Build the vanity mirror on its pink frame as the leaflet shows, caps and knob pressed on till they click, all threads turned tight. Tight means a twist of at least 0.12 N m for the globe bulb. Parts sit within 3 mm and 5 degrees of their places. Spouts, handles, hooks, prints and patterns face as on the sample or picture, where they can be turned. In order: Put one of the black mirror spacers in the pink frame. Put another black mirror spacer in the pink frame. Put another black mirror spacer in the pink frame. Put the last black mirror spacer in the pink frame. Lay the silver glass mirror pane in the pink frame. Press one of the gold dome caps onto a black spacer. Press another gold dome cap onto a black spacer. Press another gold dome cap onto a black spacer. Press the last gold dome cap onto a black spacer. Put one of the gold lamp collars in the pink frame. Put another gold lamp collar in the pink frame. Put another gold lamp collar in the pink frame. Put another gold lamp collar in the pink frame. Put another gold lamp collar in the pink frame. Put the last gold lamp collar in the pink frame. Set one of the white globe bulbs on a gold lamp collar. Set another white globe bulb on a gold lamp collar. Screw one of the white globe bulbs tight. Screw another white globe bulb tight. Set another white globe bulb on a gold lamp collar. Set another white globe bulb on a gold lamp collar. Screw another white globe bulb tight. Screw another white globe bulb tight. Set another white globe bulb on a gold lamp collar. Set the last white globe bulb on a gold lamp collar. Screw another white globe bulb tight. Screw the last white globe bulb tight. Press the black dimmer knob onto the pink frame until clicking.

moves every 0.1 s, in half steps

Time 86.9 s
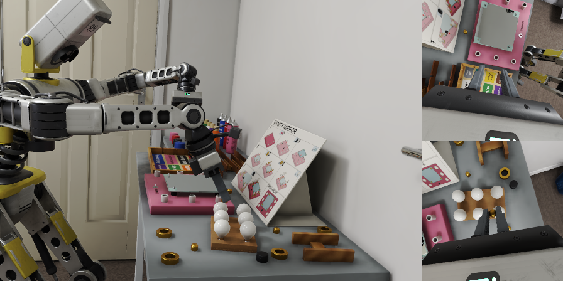C511 R515580486547588506515499401015e422536457 L482559617510588453402500479036e417527681

R497510605502486499500
R497510605500486500500
R497510605501486502500
R497508605501486502500
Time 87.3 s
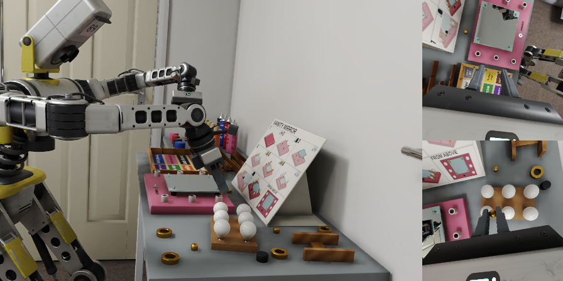C511 R515582509546588512525500403015e428536465 L482559617510588453402500479036e417527681

R497508605500488500500e529498551
R497508605499488498500e526496554
R498508602502486499500e526498558 Le500498500
R498510602500486500500
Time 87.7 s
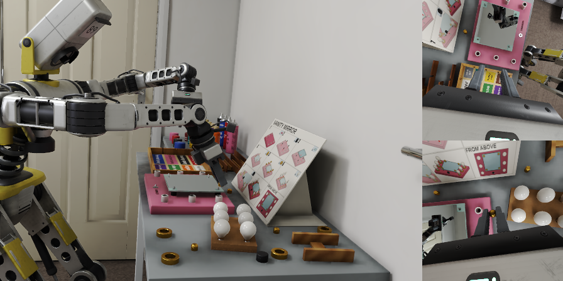C511 R514584532545588516534500406015e434536477 L482559617509588453402500479036e417528681

R496508601500488500500
R497512595500488500500
R499508578502490499500
R499510560502492499500
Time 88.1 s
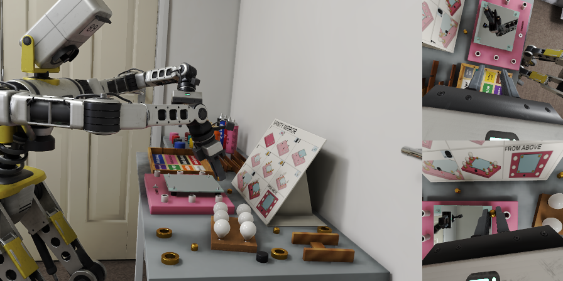C511 R514586552543588520542500409015e438537491 L482559617510588453402500479036e417527681

R499518534
R498526514500498500500
R500522503
R500514500
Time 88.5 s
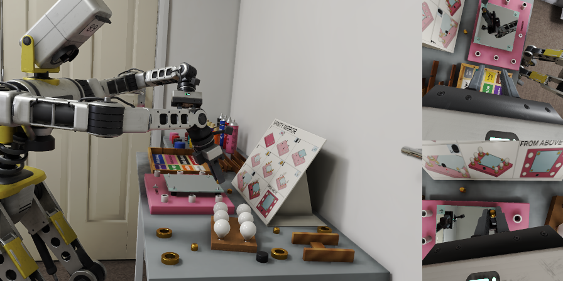C511 R514591557543588522544500410015e439540495 L482559617510588453402500479036e417527681

hold
R502504499
R502504499
hold
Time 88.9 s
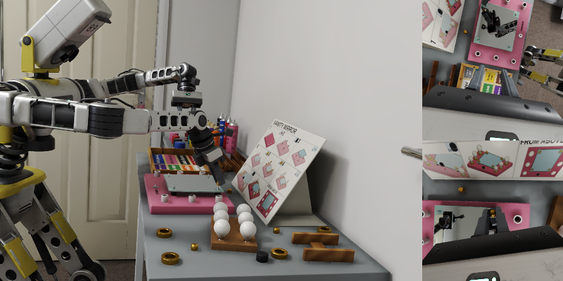C511 R514592557543588522544500410015e439540495 L482559617510588453402500479036e417527681

hold
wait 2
R496502498
R496506498
R496510498
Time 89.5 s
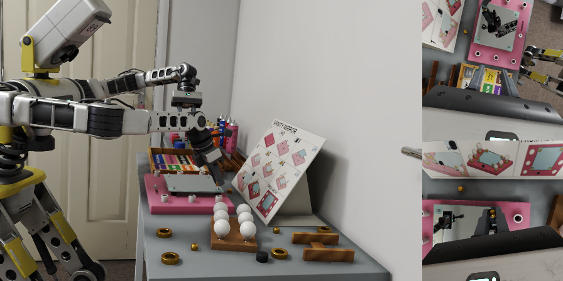C511 R514592557543588521544500410015e439540494 L482559617510588453402500479036e417527681

R499512498
R500512500
R501512502
R500514500
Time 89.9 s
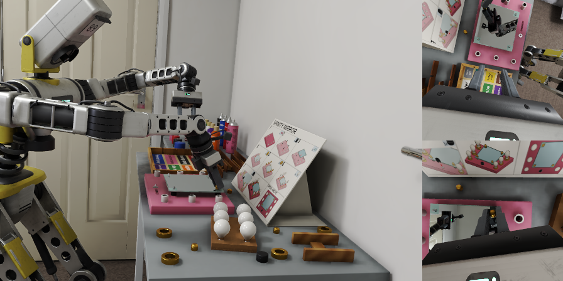C511 R514595557543588522544500410015e439542494 L482559617510588453402500479036e417527681

R500516500
R501524502
R503530500
R503534500
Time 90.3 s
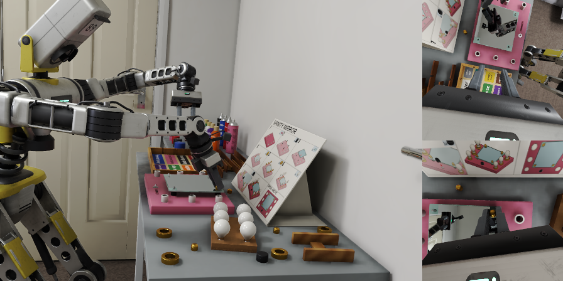C511 R513595557544587522544500410015e439542494 L481559617510588453402500479036e417527681

R503536500
hold
hold
R503522500
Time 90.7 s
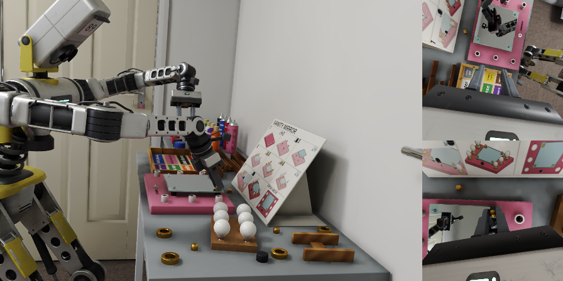C511 R514595557544587522545500410015e439542494 L481559617510588453402500479036e417527681

R500510500
R500502500
R500496500
hold
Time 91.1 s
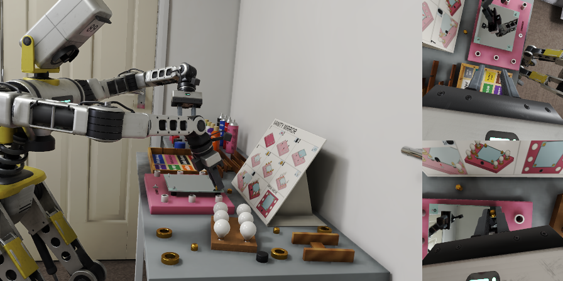C511 R514595557543588522545500410015e439542494 L482559617510588453402500479036e417527681

hold
R500496500500500500520
hold
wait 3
R499496498
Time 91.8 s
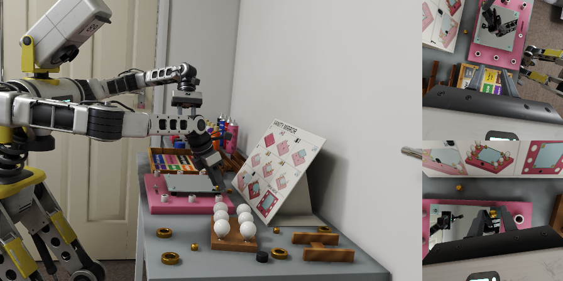C511 R514595557543588522545500410035e439542494 L482559617510588453402500479036e417527681

hold
hold
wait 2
R500484500
R499462498
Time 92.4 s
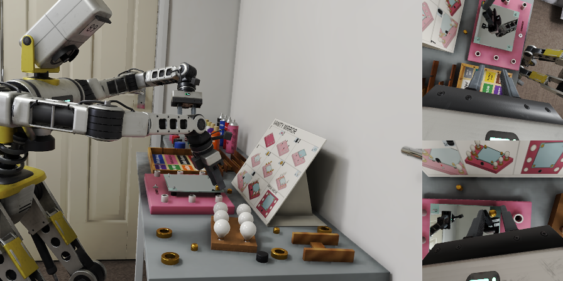C511 R513595556543588521544500410035e439541494 L482559617510588453402500479036e417527681

R498446488
R497446474
R494460454
R490478436
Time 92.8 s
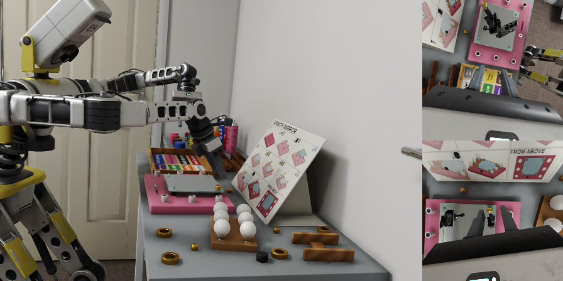C511 R513583551543588521545500410035e438536488 L482559617510588453402500479036e417527681

R487496418
R487506405
R485512399
R484512397
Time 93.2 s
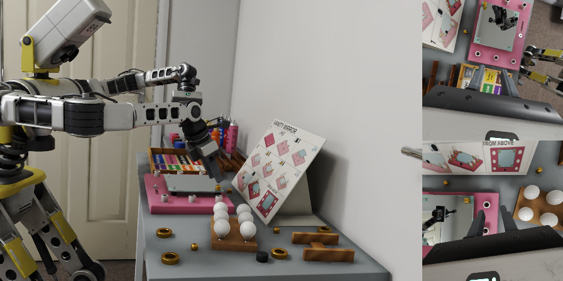C511 R510583531543588521544500410035e432536472 L482559617510588453402500479036e417527681

R484510397
R484508397
R485508399
R487510398
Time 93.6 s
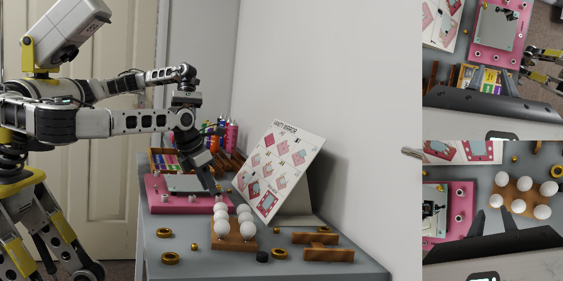C511 R506585512543588522544500410035e422539457 L482559617510588453402500479036e417527681

R486510396
R484510397
R486510403e460500463
R488512412
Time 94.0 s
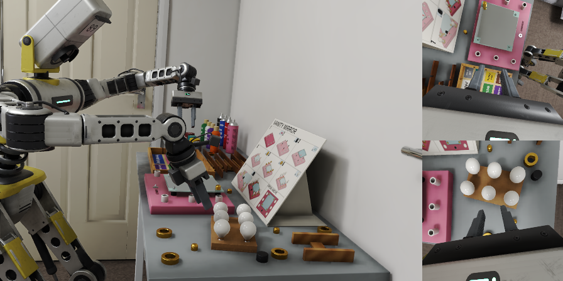C511 R502587487543588522545500410035e412540448 L482559617510588453402500479036e417527681

R489520426
R490532444
R495546463
R496554480
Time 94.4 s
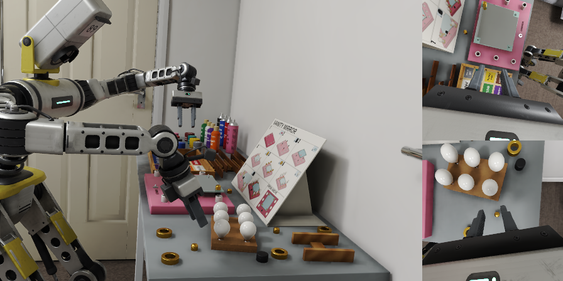C511 R500594474543588522545500411035e407543444 L482559617510588453402500479036e417527681

R498548491
R500536497
R500522500
R500510500
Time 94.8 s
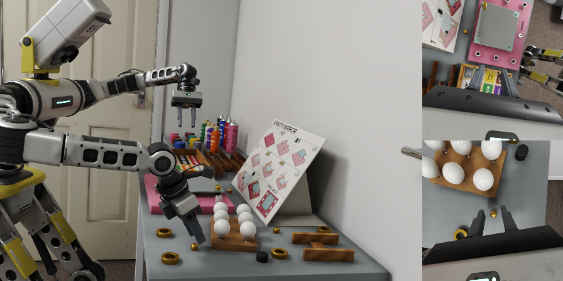C511 R500602473543588522545500410035e407546444 L482559617510588453402500479036e417527681

R500502500
hold
hold
R497506500
R496512501
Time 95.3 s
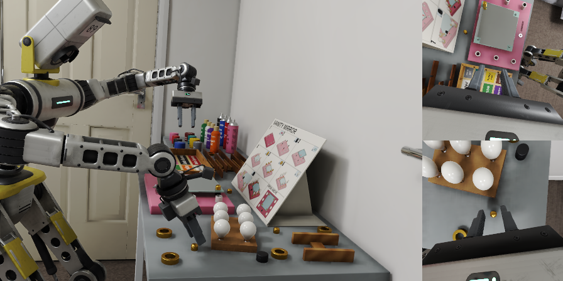C511 R500602473543588521545500410035e407546444 L482559617510588453402500479036e417527681

R496520501
R498524501
R500518500
R500510500
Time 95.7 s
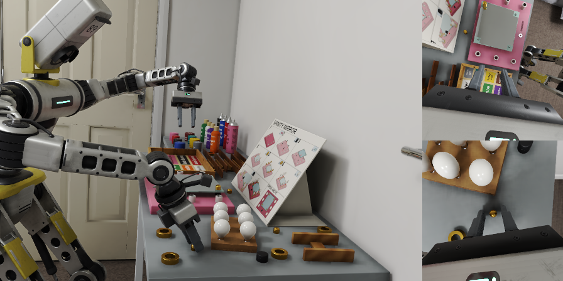C511 R499607473543588521545500410035e407548444 L482559617510588453402500479036e417527681

hold
hold
hold
R500500500500500500465
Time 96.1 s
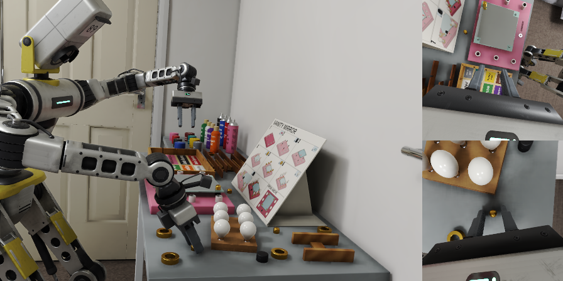C511 R499607473543588521545500410035e407548444 L482559617510588453402500479036e417527681

hold
hold
hold
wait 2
R500482500
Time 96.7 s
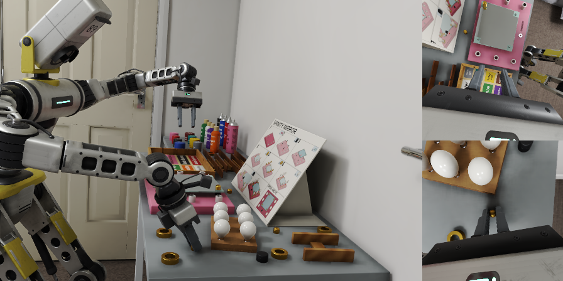C511 R499607473543588521545500410015e407548444 L482559617510588453402500479036e417527681

R498462504
R495452519500498500500
R492458538500494500500
R485470558500492500500
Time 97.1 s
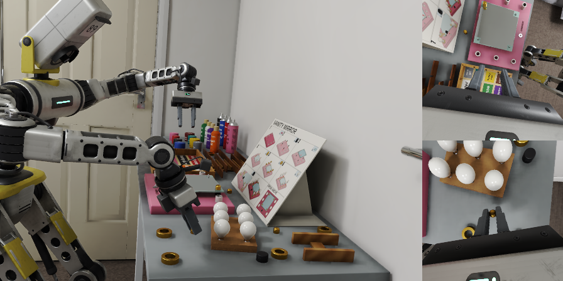C511 R498598479543588522547500412015e406545444 L482559617510588453402500479036e417527681

R479480576500492500500
R476484591500492500500
R475484600501490502500e523484515
R473484604501490502500
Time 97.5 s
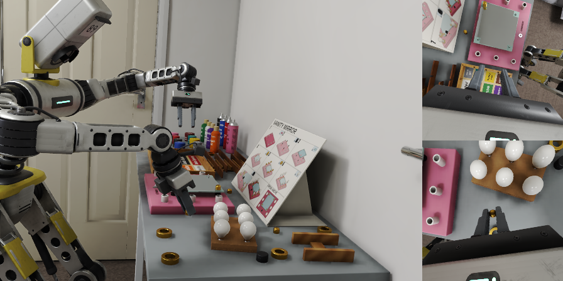C511 R493594499541588525553500415015e409543446 L482559617510588453402500479036e417527681

R472484602500490500500
R470484604500490500500
R473484604500490500500
R475482603500490500500
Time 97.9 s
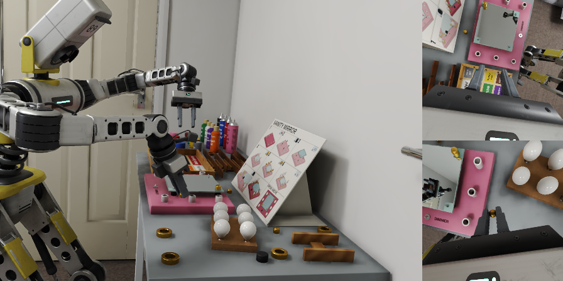C511 R487591522539588528559500419015e416541452 L482559617510588453402500479036e417527681

R474484601500490500500
R472484599501490502500
R474486595500490500500
R478488582500492500500
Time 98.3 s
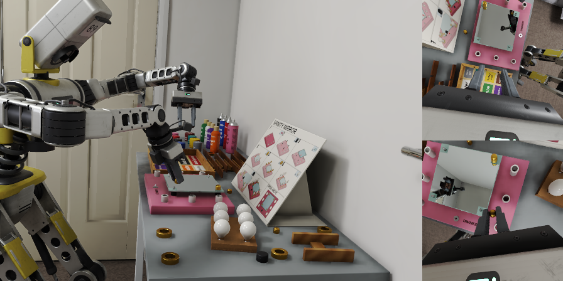C511 R482588540537588530564500423015e425540462 L482559617510588453402500479036e417527681

R482496563502494499500e526490538
R490510536
R495522517500498500500
R499522506
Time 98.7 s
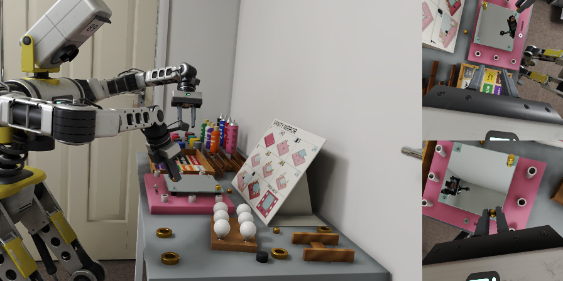C511 R480590550536588532566500425015e429539467 L482559617510588453402500479036e417527681

R501514502
R499508498
R499506498
hold
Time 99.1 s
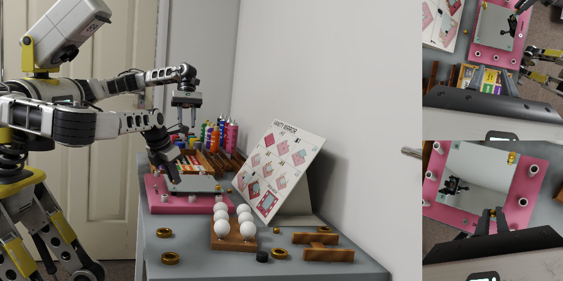C511 R480592550536588532566500425015e429540467 L482559617510588453402500479036e417527681

hold
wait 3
R500504500
R499508498
R499510498
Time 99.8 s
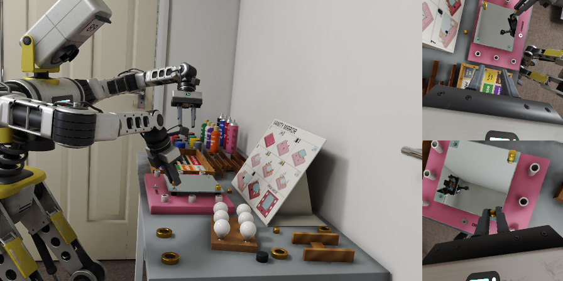C511 R480593550536588532566500425015e429541467 L482559617510588453402500479036e417527681

R502510499
R502512499
R500514500
R500516500
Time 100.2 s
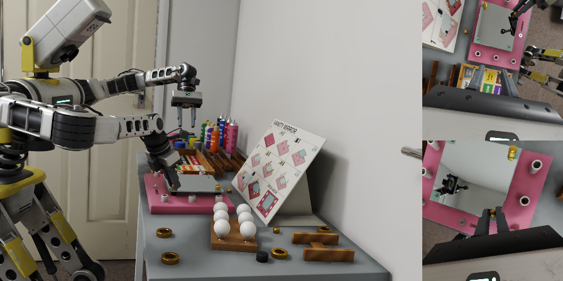C511 R480595550536588532566500425015e429542467 L482559617510588453402500479036e417527681

R501516502
R501524502
R503530500
R503534500
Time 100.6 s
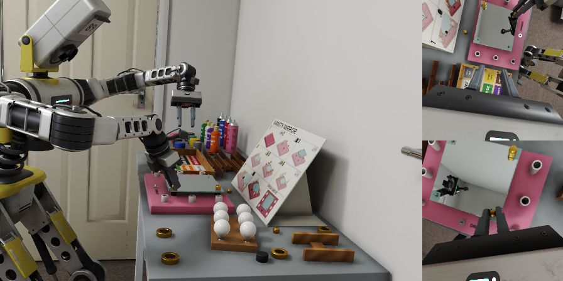C511 R480596550537587532566500425015e429543467 L481559617510588453402500479036e417527681

R504536502
hold
hold
R503524500
R503510500
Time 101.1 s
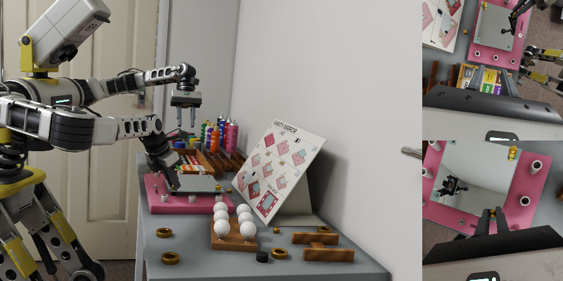C511 R480596550537587532566500425015e429543467 L481559617510588453402500479036e417527681

R502504499
R500498500
R500496500
hold
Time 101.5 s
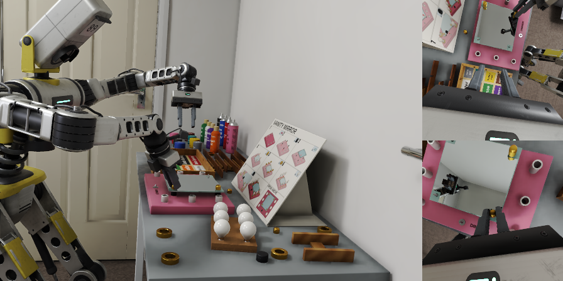C511 R480596550536588532566500425015e429543467 L482559617510588453402500479036e417527681

hold
R502496499500500500520
hold
hold
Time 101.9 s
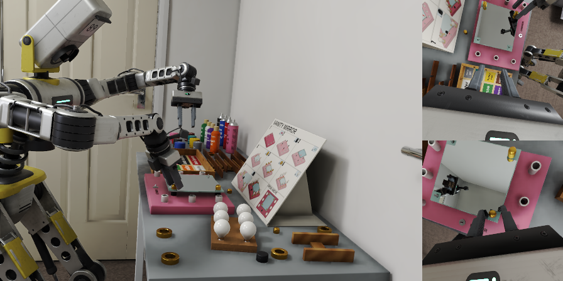C511 R480595549536588532566500425035e429543467 L482559617510588453402500479036e417527681

hold
R498502501
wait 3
R499486498
R498470494500498500500
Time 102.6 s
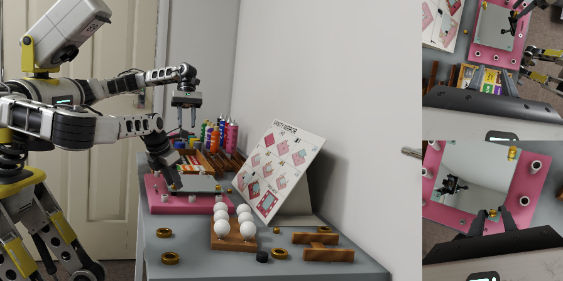C511 R480595549536588532566500425035e429542467 L482559617510588453402500479036e417527681

R491462482500492500500
R484462467500486500500
R473458447500480500500
R466454435500476500500
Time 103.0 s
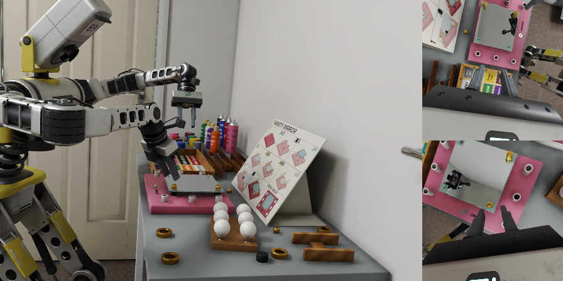C511 R477587544534588534572500430035e424538460 L482559617510588453402500479036e417527681

R463452429500474500500
R462454428500472503500
R466458435501474502500
R470466447500480500500
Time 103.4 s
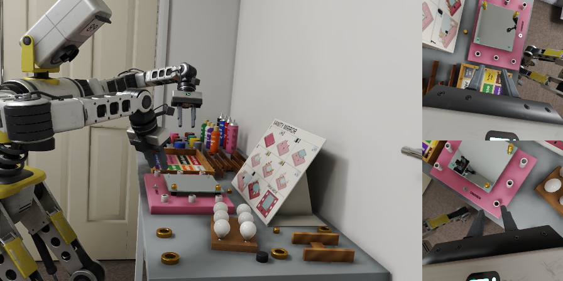C511 R468575528525588541585500447035e412536447 L482559617510588453402500479036e417527681

R480476462500486500500
R488484476498490501500
R494492489
R499498496
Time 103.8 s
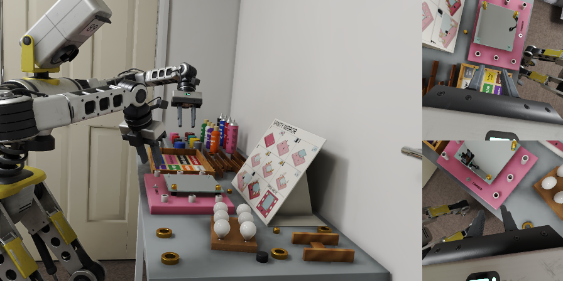C511 R465572522522588543589500454035e407535444 L482559617510588453402500479036e417527681

R500500500500500500500
hold
B501500501
B508500508
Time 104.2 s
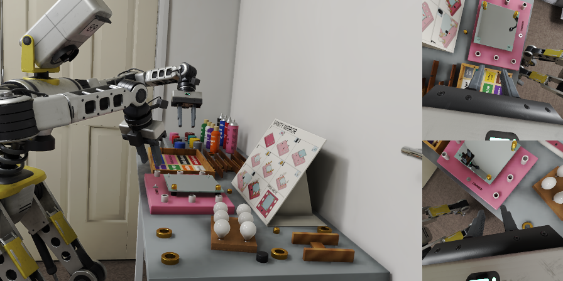C511 R465571522522588543589500455035e407535444 L482559618510588453402500479036e417527681

B521500521
B535501536
L504502502 B547502548
B555503556
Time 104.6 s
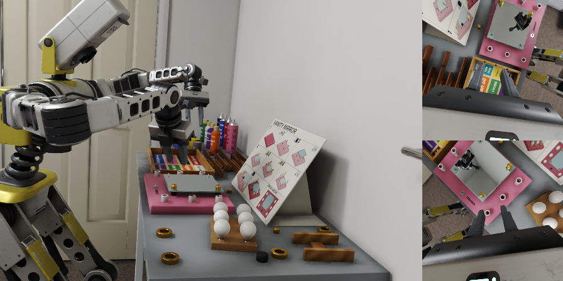C511 R485571532517588545594500465035e432535447 L491559629515588455405500468036e419527684

R501502502 B559503561
L498502501 B560504562
R501500502 B557503559
B550503552
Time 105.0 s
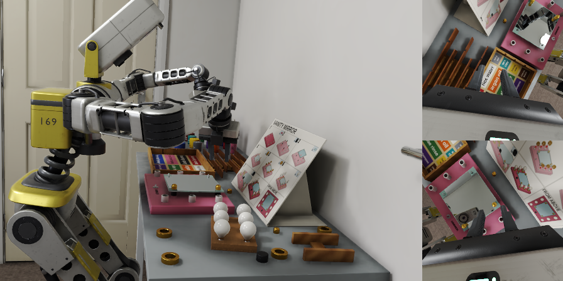C511 R514572553508588547599500483035e477535460 L502559650523588458413500451036e421527690

B539502541
L499498498 B526501528
R497498497 B511500513
L500498497
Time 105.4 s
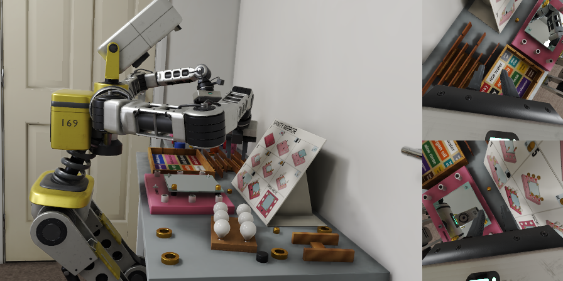C511 R524572562504588547599500490035e499535469 L505559658526588460416500445036e421527694

hold
hold
hold
hold
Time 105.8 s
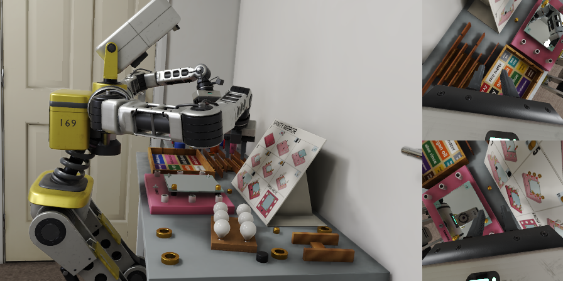C511 R524571562505588547599500490035e498535469 L505559657526588460416500445036e421527693

R509500482
R521500462
R533498440
R544498424500498500500
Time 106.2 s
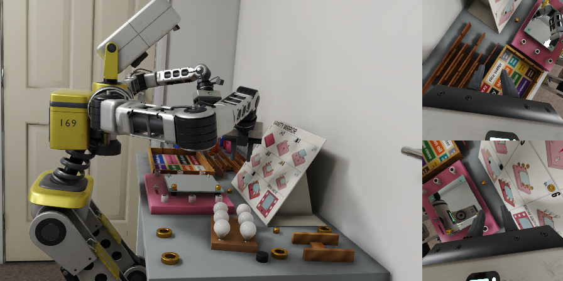C511 R529571552505588548599500490035e495536464 L505559657526588460416500445036e421527693

R551498413
R552500409500498500500
R551500407
R551500407500498500500
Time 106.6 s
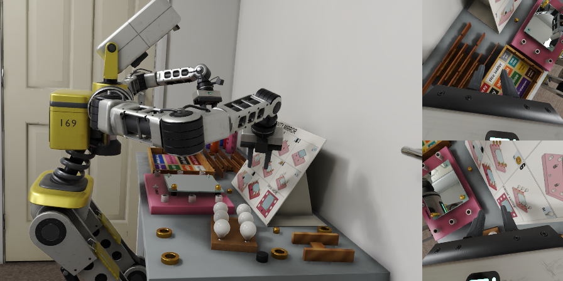C511 R539571535504588548600500491035e488538457 L505559657526588460416500445036e421527693

R552504409
R551514413
R544536424497498500500e494502492
R537556434
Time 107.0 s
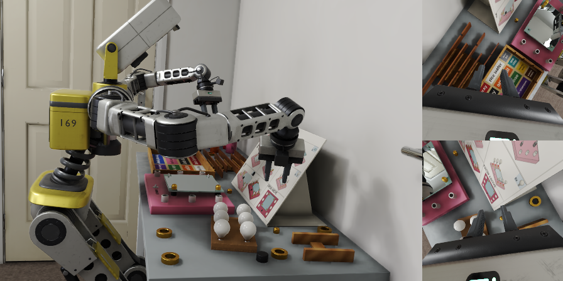C511 R550576514503588547600500493035e485539455 L505559657526588460416500445036e421527693

R526574456
R516588475500500500500
R507588489500498500500
R502578496
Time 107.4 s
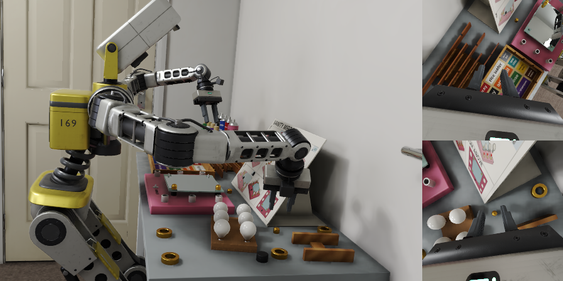C511 R553592509503588548600501494035e485544455 L505559657526588460416500445036e421527693

R500558500
R500538500
R498522501
R500510500
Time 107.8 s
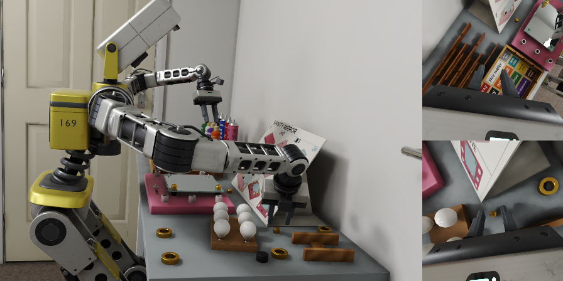C511 R553602509503588548600500494035e485547455 L505559657526588460416500445036e422527693

hold
R500500500
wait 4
R497500500
hold
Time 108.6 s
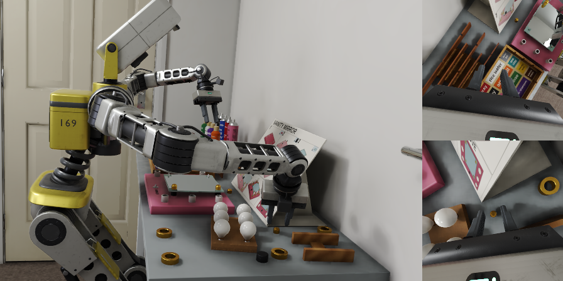C511 R552602509503588548600500494035e485547455 L505559657526588460416500445036e422527693

hold
hold
R497504497
R495510497
R496514498
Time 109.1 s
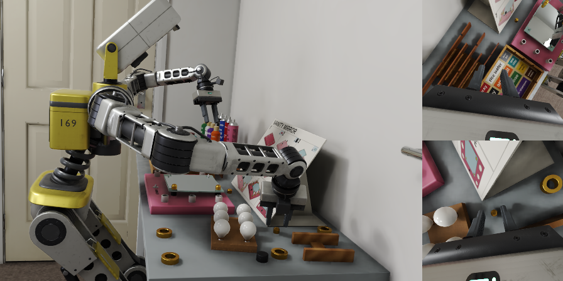C511 R552603509503588548600500494035e484547454 L505559657526588460416500445036e422527693

R499514498
R500514500
R500514500
R500512500
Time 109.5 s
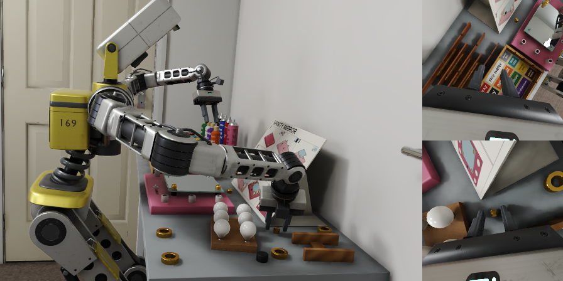C511 R552606509503588548600500494035e484548454 L505559657526588460416500445036e422527693

R500508500
R500504500
hold
hold
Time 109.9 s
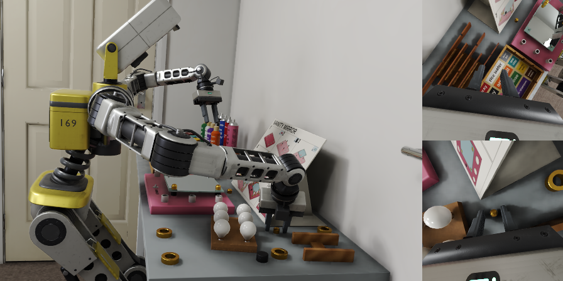C511 R552607509503588548600500494035e484548455 L505559657526588460416500445036e422527693

R500500500500500500465
hold
hold
hold
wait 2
